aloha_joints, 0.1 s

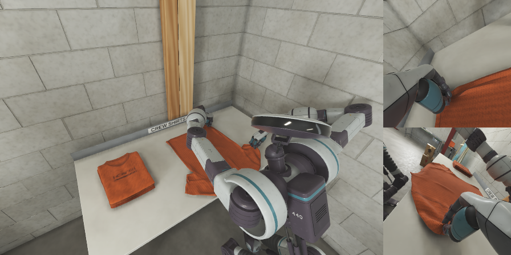R joints 42 101 -37 120 130 -43 -76, 476 -421 44, 2 3 -100, 26 96 3, 0, tips 22 52 151, 31 68 154, 6 66 153. L joints 113 -8 -99 35 -62 45 139, 913 -282 24, 2 -6 -100, -33 94 -6, 0, tips 21 -57 149, 30 -68 153, 6 -68 152. Torso joints 387. Base. Camera -85 572 1004, 66 -44 -61, -54 -84 2
[1.973, -0.131, -1.723, 0.603, -1.091, 0.789, 2.431, 0.00, 0.021, -0.057, 0.149, 0.030, -0.068, 0.153, 0.006, -0.068, 0.152, 0.739, 1.771, -0.646, 2.100, 2.274, -0.748, -1.326, 0.00, 0.022, 0.052, 0.151, 0.031, 0.068, 0.154, 0.006, 0.066, 0.153, 0.387, 0.000, 0.000, 0.000]

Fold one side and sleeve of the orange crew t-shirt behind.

[1.979, -0.100, -1.714, 0.655, -1.090, 0.767, 2.432, 0.00, 0.024, -0.067, 0.145, 0.029, -0.055, 0.149, 0.006, -0.066, 0.151, 0.807, 1.791, -0.686, 2.095, 2.405, -0.790, -1.428, 0.00, 0.024, 0.069, 0.144, 0.029, 0.054, 0.148, 0.006, 0.062, 0.151, 0.387, 0.000, 0.000, 0.000]
